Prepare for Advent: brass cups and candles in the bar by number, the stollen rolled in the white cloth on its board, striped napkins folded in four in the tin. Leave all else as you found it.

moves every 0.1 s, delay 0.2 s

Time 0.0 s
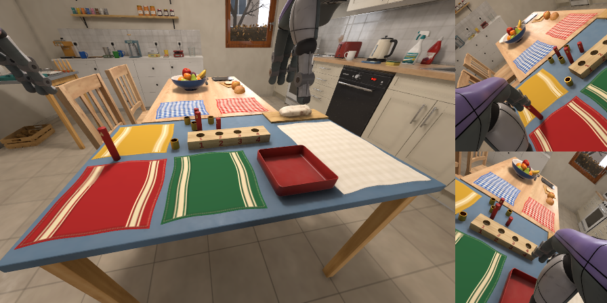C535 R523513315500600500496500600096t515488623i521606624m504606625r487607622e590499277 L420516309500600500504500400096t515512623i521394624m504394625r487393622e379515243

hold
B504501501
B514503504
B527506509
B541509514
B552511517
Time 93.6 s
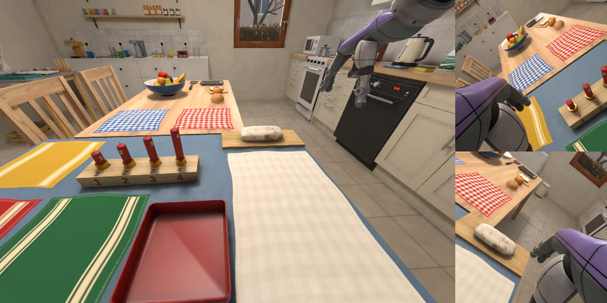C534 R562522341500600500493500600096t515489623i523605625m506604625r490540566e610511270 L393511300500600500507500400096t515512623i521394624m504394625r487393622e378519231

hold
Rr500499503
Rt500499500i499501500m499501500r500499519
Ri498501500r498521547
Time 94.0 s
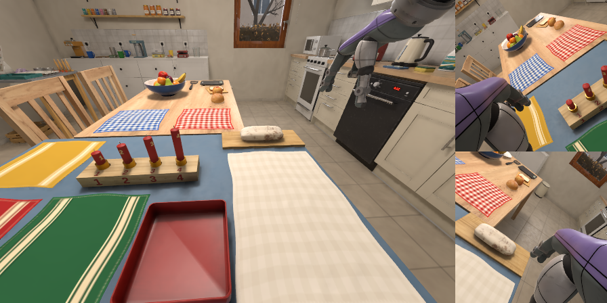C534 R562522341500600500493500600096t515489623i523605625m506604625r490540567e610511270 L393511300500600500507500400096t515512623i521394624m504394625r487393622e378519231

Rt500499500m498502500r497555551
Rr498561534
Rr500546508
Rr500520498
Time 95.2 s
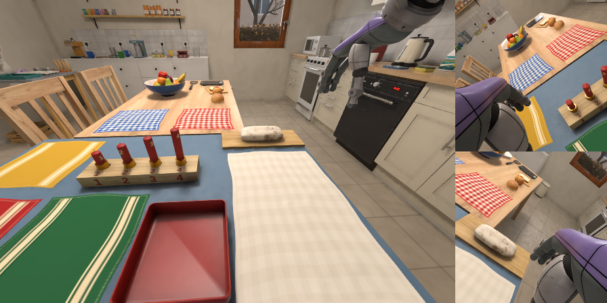C534 R559525345500600500493500600091t515494624i521599625m504602625r488601622e608512273 L393511300500600500507500400096t515512623i521394624m504394625r487393622e378520231

R481520533t500499500
R480522535
R479523536
R479523536
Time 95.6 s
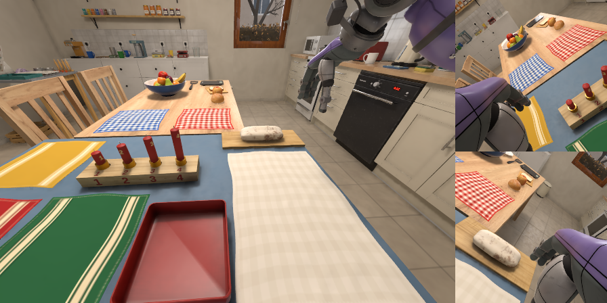C534 R552533358500600500493500600090t515494624i521599625m504599625r488600622e600513281 L393511300500600500507500400096t515512623i521394624m504394625r487393622e378520231

R479522536
R479522536
R480521535
R480522535
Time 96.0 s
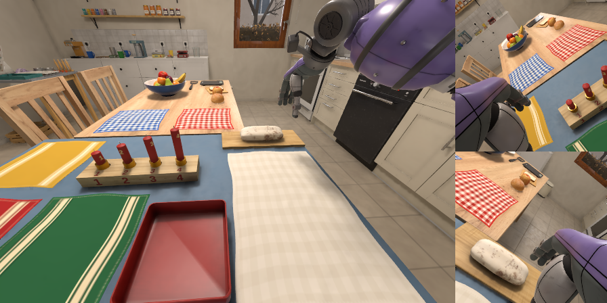C534 R543542373500600499493501600090t515494624i521599625m504599625r488600622e587516290 L393511300500600500507500400096t515512623i521394624m504394625r487393622e378519231

R480524534
R482528531501499500500
R486533525
R491537518
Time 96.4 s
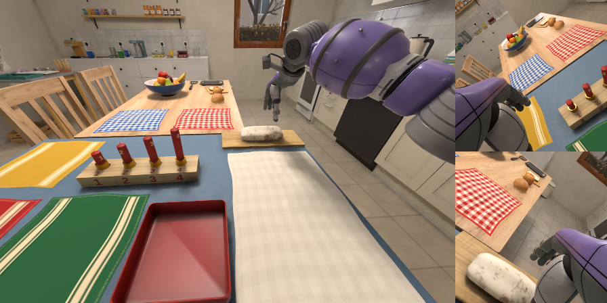C534 R535552386500600499492501600090t515494624i521599625m504599625r488600622e572520298 L393511300500600500507500400096t515512623i521394624m504394625r487393622e378520231

R494538511
R497533505
R499527501
R501519500
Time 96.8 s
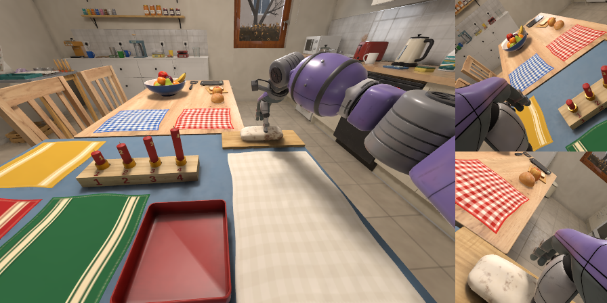C534 R531567391500600500492500600090t515494624i521599625m504599625r488600622e566527300 L393511300500600500507500400096t515512623i521394624m504394625r487393622e378520231

R500513500
R500506500
R500502500
hold
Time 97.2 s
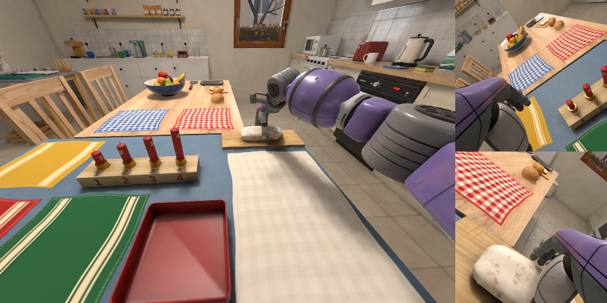C534 R532573391500600500492500600090t515494624i521599625m504599625r488600622e567530300 L393511300500600500507500400096t515512623i521394624m504394625r487393622e378520231

R500500500
Rt500505500i500496500m500497500r500497500
Rt500506500i500495500m500495500r500495500
Rt500506500i500495500m500495500r500495500
Rt500506500i500495500m500495500r500495500
Rt500506500i500495500m500495500r500495500
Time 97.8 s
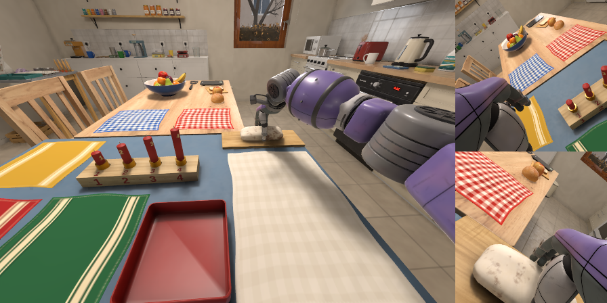C534 R532573391500600500492500600081t515499624i521595625m504595625r488596622e567530300 L393511300500600500507500400096t515512623i521394624m504394625r487393622e378520231

Rt500506500i499500500m500495500r500495500
Rt500505500i500501500m500501500r500495500
Rt500503500i500497500m500499500r500495500
Rt500507501i500494501m500498500r500499500
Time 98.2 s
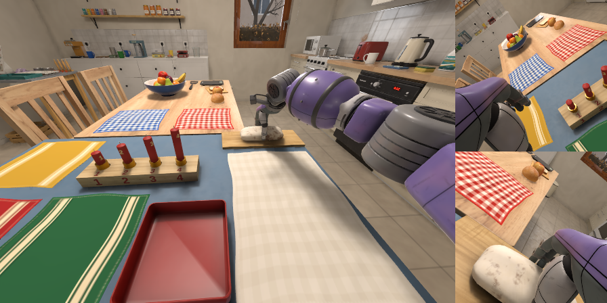C534 R532573391500600500492500600072t515504624i521592625m504591625r488590622e567530300 L393511300500600500507500400096t515512623i521394624m504394625r487393622e378520231

Rt500509501i500494501m500497500r500499500
Rt500510500i500495500m500497500r500499500
Rr500498500
Ri500495500
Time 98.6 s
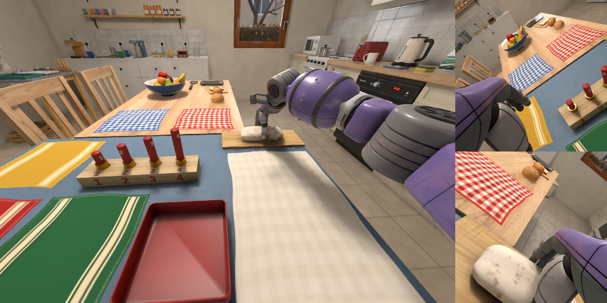C534 R532573391500600500492500600069t515506625i521591626m504591625r488589622e567530300 L393511300500600500507500400096t515512623i521394624m504394625r487393622e378520231

Rt500508500
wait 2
R500497500
R500492500
R500486499
R500481497t500508500i500494500m500497500r500498500
R501479491i500495500m500497500
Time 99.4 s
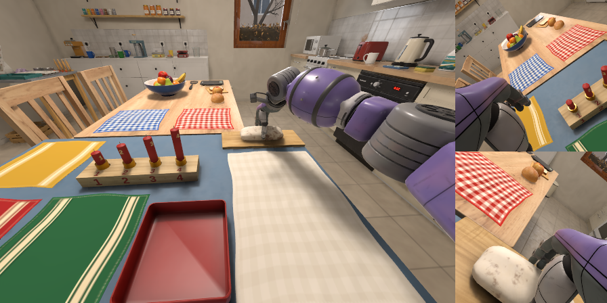C534 R532570391500600500492500600063t515511625i521588626m504589625r488588622e567528300 L393511300500600500507500400096t515512623i521394624m504394625r487393622e378519231

R501479483t500505500i500495500m500495500r500499500
R503486475t500499500i500499500m500498500r500498500
R502494481t500503500i500495500m500495500r500495500
Ri500495500m500495500r500495500
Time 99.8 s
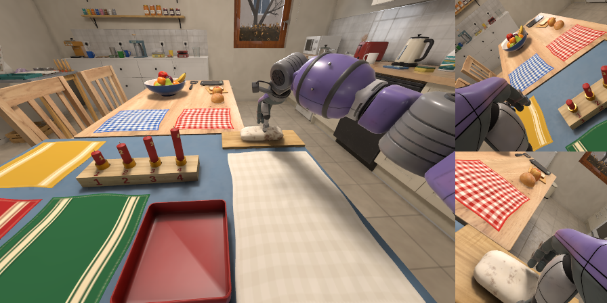C534 R532562385500600501492499600052t515517625i521582626m504585625r488586622e575525297 L393511300500600500507500400096t515512623i521394624m504394625r487393622e378519231

Rm500495500r500495500
R500500500500500500500t500503500i500495500m500495500r500495500
Rt499503500i500494500m500495500r500495500
Rt499504500i500494500m500495500r500495500
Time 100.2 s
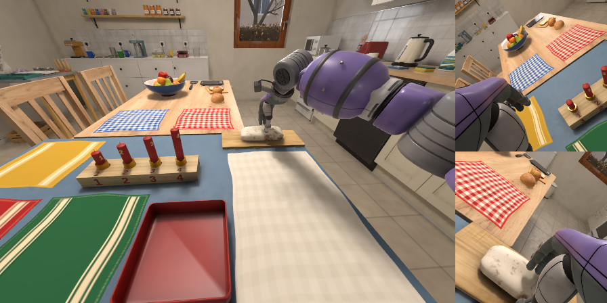C534 R532562383500600501492499600044t516519625i521577626m504579625r488580622e577525297 L393512300500600500507500400096t515512623i521394624m504394625r487393622e378520231

Rt500504500i500494500m500495500r500495500
Rt500504500i500494500m500495500r500495500
Rt500505500i500494500m500495500r500495500
Rt500505500i500494500m500495500r500495500
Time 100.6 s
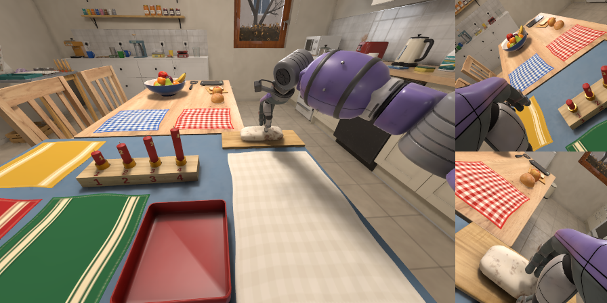C534 R533562383500600501492499600032t515523625i521569626m504573625r488573622e577525297 L393511300500600500507500400096t515512623i521394624m504394625r487393622e378520231

Rt500505500i500494500m500495500r500495500
Rt500505500i500494500m500495500r500495500
Rt500505500i500494500m500495500r500495500
Rt500505500i500494500m500495500r500495500
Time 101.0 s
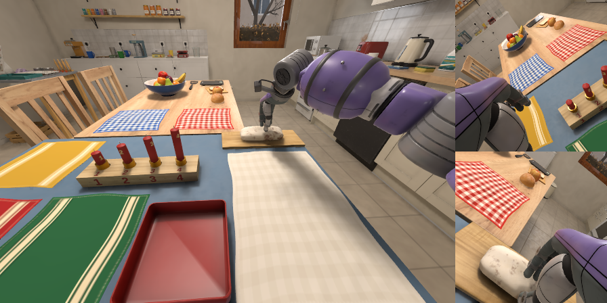C534 R533562383500600501492499600020t515529625i521562626m504567626r488567622e577525297 L393511300500600500507500400096t515512623i521394624m504394625r487393622e378520231

Rt500505500i500493500m500495500r500495500
Rt500505500i500493500m500494500r500495500
Rt500506500m500494500r500495500
Rt500506500i500496499m500494500r500495500
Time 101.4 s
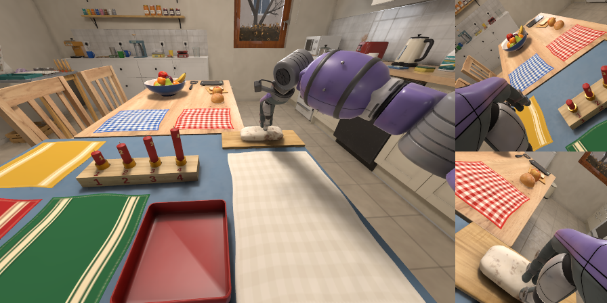C534 R533562383500600501492499600007t515535625i521554626m504560626r488561622e577525297 L393511300500600500507500400096t515512623i521394624m504394625r487393622e378520231

R500500501t500495500i500510500m500504500r500503500
R500500504t500487499i500515500m500511499r500509500
R499500507t500482499i500518500m500512499r500511500
R499500509t500481500i500517500m500514500r500513500
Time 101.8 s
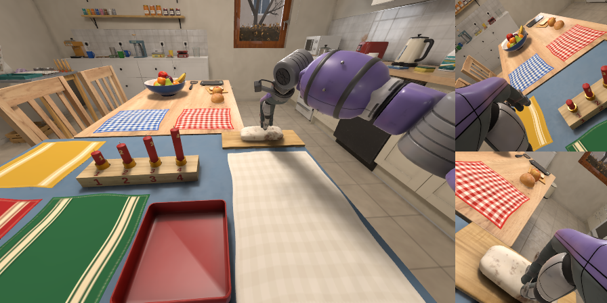C534 R533562383500600501492499600011t515534625i521559626m504561625r488562622e576525297 L393511300500600500507500400096t515512623i521394624m504394625r487393622e378520231

R499499511t500482500i500519500m500516501r500515500
R499499514t500482500i500520500m500517501r500520500
R499499514t500482499i500519499m500519500r500517501
R499501511t500482500i500518500m500521500r500520500
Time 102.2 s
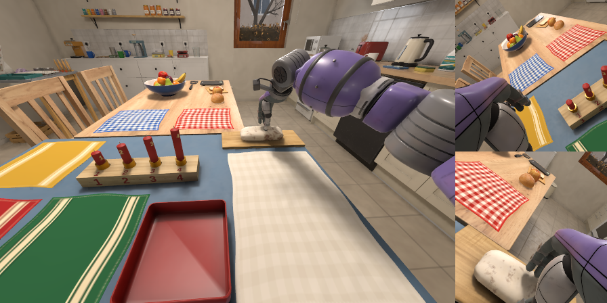C534 R532562388500600500492500600056t515511625i521583626m504580626r488580622e571524299 L393511300500600500507500400096t515512623i521394624m504394625r487393622e378520231

R499502507500500500500t500487500i500509500m500516499r500515499
R499503504i500506499r500510499
R499502502
hold
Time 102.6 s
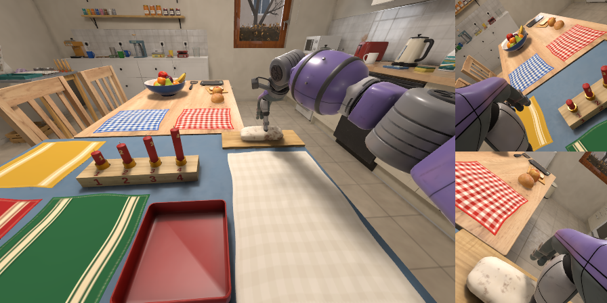C534 R532562391500600500492500600091t515492624i521597627m504601625r488601622e566525300 L393511300500600500507500400096t515512623i521394624m504394625r487393622e378519231

hold
hold
R501503500t500503500i500502499m500496500r500497500
R500507500i500502499
R500512500r500497500
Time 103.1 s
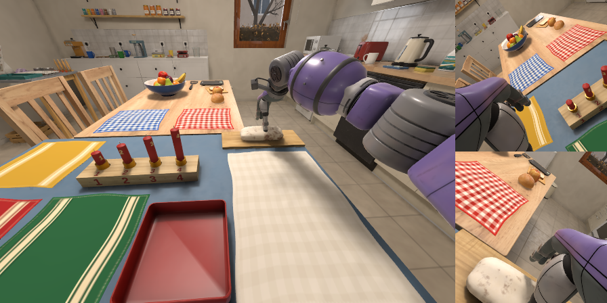C534 R532563391500600500492500600091t515493625i521597627m504601625r488602622e566525300 L393511300500600500507500400096t515512623i521394624m504394625r487393622e378520231

R500514500i500504498
R501517500i500504498
R500518500i500505498
R500517500t500504501i500507499m500499501
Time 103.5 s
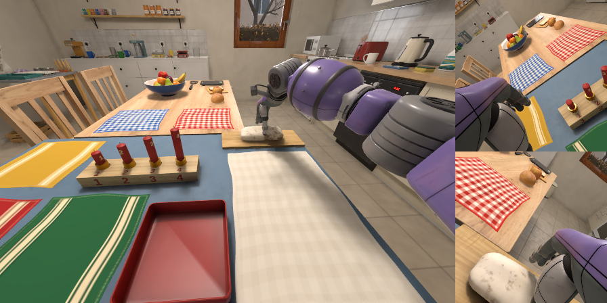C534 R532568391500600500492500600086t515495624i521595627m504598625r488599622e567528300 L393511300500600500507500400096t515512623i521394624m504394625r487393622e378519231

R500514500t500499500m500500501
R500510500t500499500i500502499
R500507500t500501500i500501500
Rt500507501i500498501m500498500
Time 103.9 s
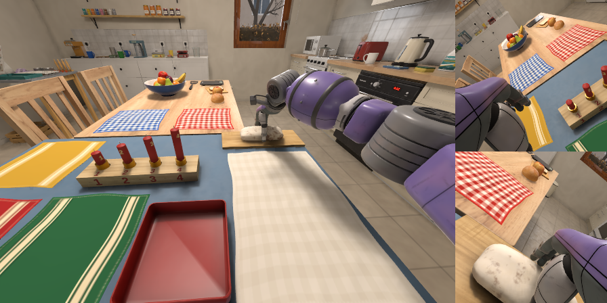C534 R532574391500600500492500600088t515496625i521600626m504598626r488599622e567531300 L393511300500600500507500400096t515512623i521394624m504394625r487393622e378520231

Rt500513501i500495501m500496499
R500500500t500512501i500494501
Rt500493499i500500499m500502500
Rt500488498
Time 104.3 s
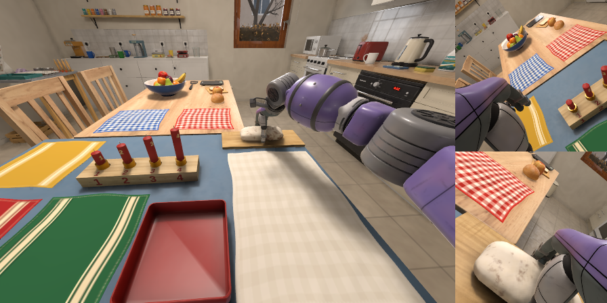C534 R532575391500600500492500600075t515505626i521595627m504595625r488599622e568531300 L393511300500600500507500400096t515512623i521394624m504394625r487393622e378520231

Rt500491498m500497500r500498500
Rt500497499i500497499r500495500
Ri500496500r500495500
Ri500496500m499500500r500495500
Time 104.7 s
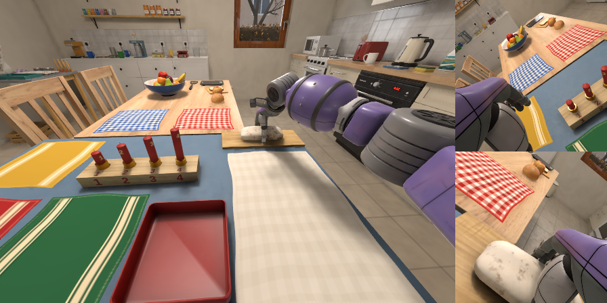C534 R532575391500600500492500600085t515496624i521597626m504594625r488597622e568531300 L393511300500600500507500400096t515512623i521394624m504394625r487393622e378520231

Ri500495500m500501500r500495500
Rm500501500r500495500
R500500500t500505501i500499500m500499500
Rt500510501i500498500m500497500
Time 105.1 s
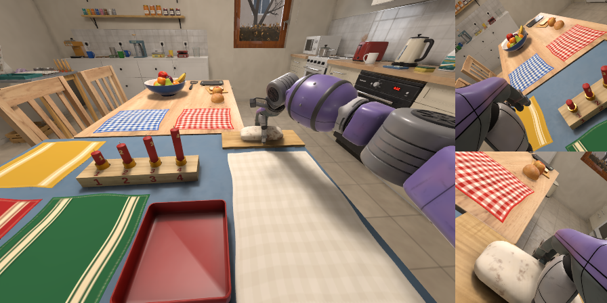C534 R532575392500600500492500600082t515496624i521592625m504595625r488590622e567531300 L393511300500600500507500400096t515512623i521394624m504394625r487393622e378520231

Rt500515501i500495501m500495500
Rt500514501i500493501m500495500r500498500
Rt500512500i500493500m500495500
Ri500493500r500497500
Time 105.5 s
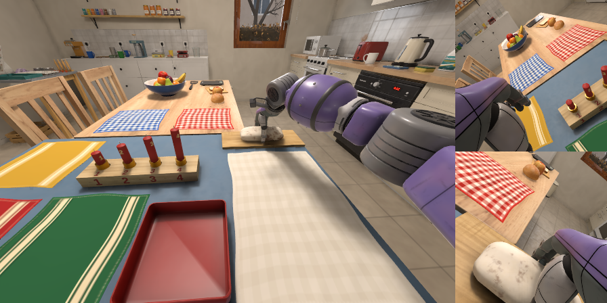C534 R532575391500600500492500600071t515504625i521590626m504591625r488589622e567531300 L393511300500600500507500400096t515512623i521394624m504394625r487393622e378520231

hold
Rr500497500
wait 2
R500498500
R500497500
R500495500
R499492500
R499491500
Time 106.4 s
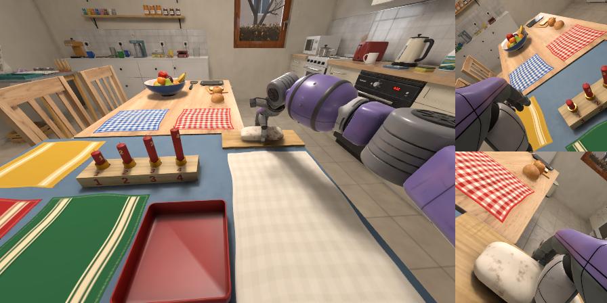C534 R532575392500600500492500600069t516505625i521589626m504590625r488588622e567531300 L393512300500600500507500400096t515512623i521394624m504394625r487393622e378520231

R500493500
R500494500
R500495500
hold
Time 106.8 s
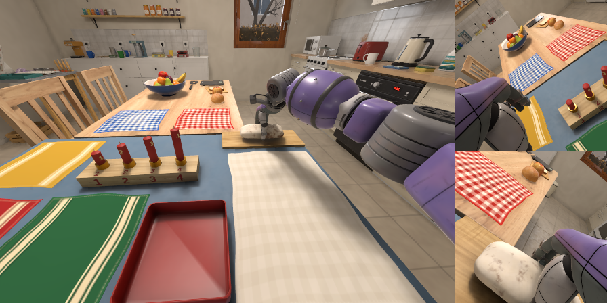C534 R532572392500600500492500600069t516505625i521589626m504590625r488588622e567529300 L393511300500600500507500400096t515512623i521394624m504394625r487393622e378519231

hold
hold
R500499496
R501498492
R502497487
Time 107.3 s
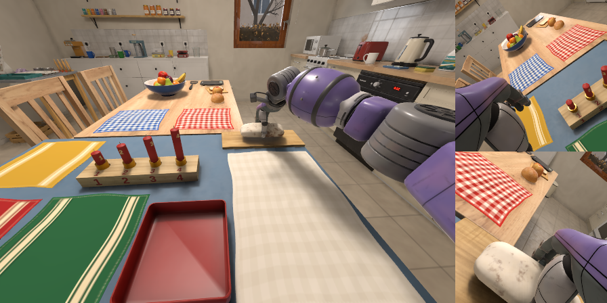C534 R532571392500600500492500600069t516505625i521589626m504590625r488588622e568529300 L393511300500600500507500400096t515512623i521394624m504394625r487393622e378519231

R502496483
R501496477
R502495473
R503495470
